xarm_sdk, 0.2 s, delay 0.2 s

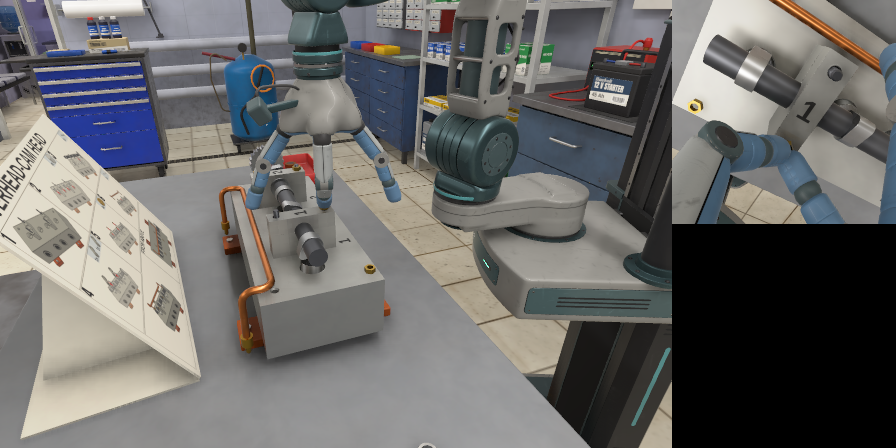R 449 212 178, 0 0 -100, 14 -99 0, 0, tips 0 -7 154, 97 0 156, 0 7 154, -97 0 156. Base. Camera 386 738 413, 8 -88 -47, -100 -8 -3
arm.set_servo_cartesian([448.9, 212.1, 177.9, -179.9, 0.1, 7.9])
arm.set_gripper_position(0)
arm.move_thumb(0.0, -7.0, 153.9)
arm.move_index(97.5, 0.0, 155.9)
arm.move_middle(0.0, 7.3, 153.7)
arm.move_ring(-97.0, 0.0, 155.9)
base.move(0.0, 0.0, 0.0)

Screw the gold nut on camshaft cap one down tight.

arm.set_servo_cartesian([448.8, 212.2, 179.6, -180.0, 0.1, 1.4])
arm.set_gripper_position(101)
arm.move_thumb(0.0, -20.3, 157.8)
arm.move_index(118.1, 0.0, 142.5)
arm.move_middle(0.0, 20.3, 157.6)
arm.move_ring(-119.0, 0.0, 141.8)
